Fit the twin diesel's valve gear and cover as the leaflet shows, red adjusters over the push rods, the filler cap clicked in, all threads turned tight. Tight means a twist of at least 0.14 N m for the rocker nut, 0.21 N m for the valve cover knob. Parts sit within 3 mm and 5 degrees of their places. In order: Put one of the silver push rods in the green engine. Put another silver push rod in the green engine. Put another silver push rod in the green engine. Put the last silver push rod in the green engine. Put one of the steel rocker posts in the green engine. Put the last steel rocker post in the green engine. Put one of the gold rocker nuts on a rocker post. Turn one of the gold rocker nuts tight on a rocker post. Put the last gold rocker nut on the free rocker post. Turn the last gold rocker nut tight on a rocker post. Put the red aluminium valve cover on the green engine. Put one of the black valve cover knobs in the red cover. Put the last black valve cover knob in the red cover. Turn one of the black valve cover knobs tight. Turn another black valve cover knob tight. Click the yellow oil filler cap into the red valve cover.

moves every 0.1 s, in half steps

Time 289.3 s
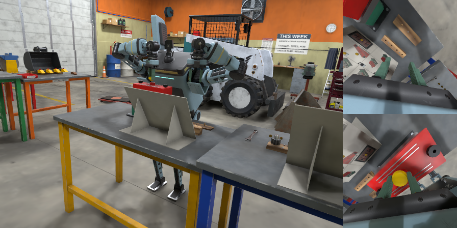C517 R473555648499600500455500589037e409513688 L542549598499600500600501492050e607530610

B484500500
L494504492501500498500
hold
hold
hold
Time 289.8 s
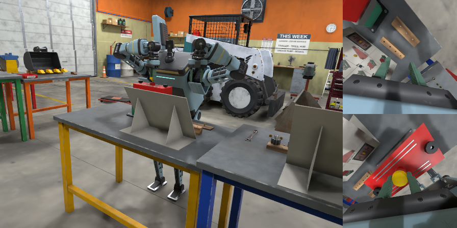C517 R473556648499600500455499589037e411513691 L542549599500600500600500492050e609530613

L503498503
hold
hold
hold
hold
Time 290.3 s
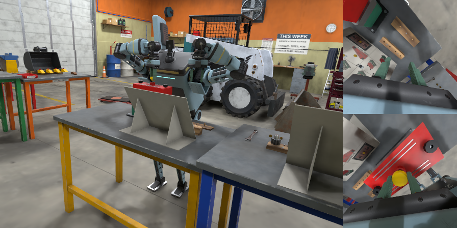C517 R474556649499600500455500589037e411513691 L543549599500600500600500492050e609530613

R499508502
R499516502
R500520500
R500520500
R500518500
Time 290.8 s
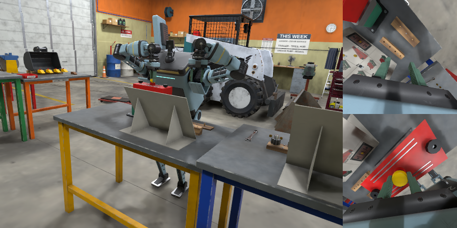C517 R474560649499600500455500589037e410515690 L543549599500600500600500492050e609530613

R500518500
R500516500
R499514502
R501514503500500500500
hold
R501508503
R501502503
R501498503
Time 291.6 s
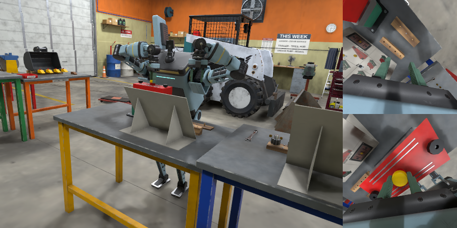C517 R473561649499600500455500589037e409516690 L543549599500600500600500492050e609530613

R501492503
hold
hold
R501492503500500500522
hold
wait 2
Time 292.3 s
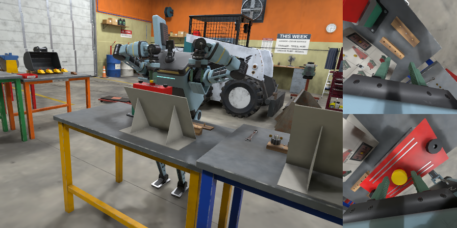C517 R474560649499600500455500589059e410516690 L543549600500600500600500492050e609530613

hold
hold
R500486500
R498460499
R482448504
